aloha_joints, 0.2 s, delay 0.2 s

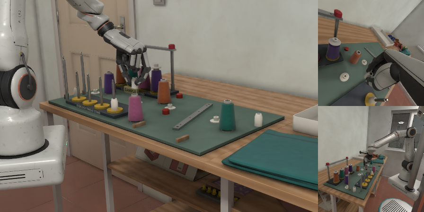R joints -59 6 115 -64 71 86, 431 353 126, 2 1 -100, 92 -39 2, 14, tips 21 50 176, 34 86 178, 8 84 177, -14 60 80, -31 60 72. Torso joints 424. Base. Camera 281 -1173 466, 15 95 -28, 99 -17 -3
[-1.024, 0.106, 2.007, -1.118, 1.242, 1.495, 0.10, 0.021, 0.050, 0.176, 0.034, 0.086, 0.178, 0.008, 0.084, 0.177, -0.014, 0.060, 0.080, -0.031, 0.060, 0.072, 0.424, 0.000, 0.000, 0.000]

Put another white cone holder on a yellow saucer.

[-1.181, -0.010, 2.011, -1.120, 1.477, 1.431, 0.00, 0.023, 0.062, 0.172, 0.032, 0.078, 0.176, 0.008, 0.079, 0.175, -0.014, 0.061, 0.079, -0.030, 0.059, 0.072, 0.424, 0.000, 0.000, 0.000]
